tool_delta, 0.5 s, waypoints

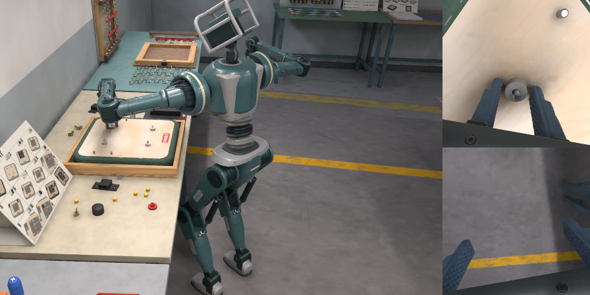R 196 844 2256, 0 100 0, -100 0 0, 110. L -489 944 1815, 0 100 0, 87 0 50, 35. Base. Camera 1030, 2 50 87, 100 -4 0

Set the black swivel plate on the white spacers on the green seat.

R500500500 L535572474500499537537 B500500500
